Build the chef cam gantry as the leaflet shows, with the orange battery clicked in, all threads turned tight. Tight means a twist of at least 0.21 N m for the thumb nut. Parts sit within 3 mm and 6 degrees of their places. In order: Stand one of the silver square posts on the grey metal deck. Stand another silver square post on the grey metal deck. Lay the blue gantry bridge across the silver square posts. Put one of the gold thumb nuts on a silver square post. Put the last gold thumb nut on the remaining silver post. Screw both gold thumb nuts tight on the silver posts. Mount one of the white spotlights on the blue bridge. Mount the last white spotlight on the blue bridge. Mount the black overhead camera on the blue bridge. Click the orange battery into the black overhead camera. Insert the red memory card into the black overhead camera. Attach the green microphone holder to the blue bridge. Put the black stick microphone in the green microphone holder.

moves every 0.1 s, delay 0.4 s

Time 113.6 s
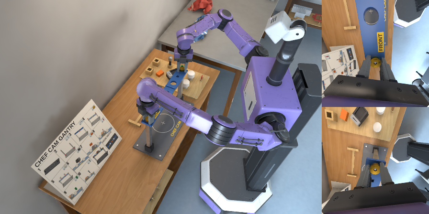C552 R535760521500600500598500481027e592719581 L491760437500600500568500426028e558704386

L501500500500505500500
hold
hold
hold
R500499500500500501513 L500500500500500500511
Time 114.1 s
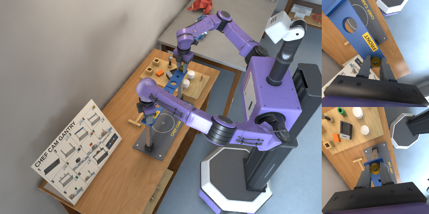C552 R535760521500600500580499439027e591721581 L491760437500600500532500405028e558705386

hold
hold
R501500500
R501500500500497500500 L500500500500497500500
R500500500500483500500 L500500500500483500500
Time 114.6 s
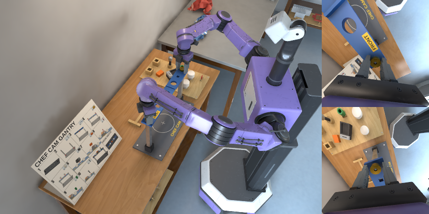C552 R535760521500600500579500439040e591721581 L491760437500600500531500405039e558705386

R500500500500465500500 L500500500500465500500
R500500500500445500500 L500499500500445500500
R500500500500431500500 L500499500500431500500
R500500500500422500500 L501499500500423500500
R500500500500418500500 L501500500500418500500
R500499500500417500500 L500500500500417500500
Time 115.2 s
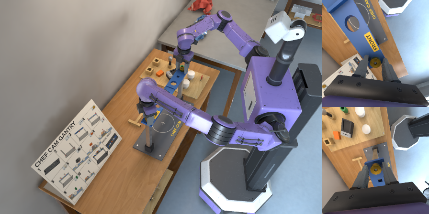C552 R535760521500600500586500449040e591721581 L491760437500600500543500410039e558705386

R500500500500416500500 L500500500500416500500e501497502
R500500500500416500500 L500500500500416500500
R500500500500416500500e502495499 L500500500500415500500
R501500500500416500500 L500500500500415500500
R501499500500416500500 L500500500500416500500
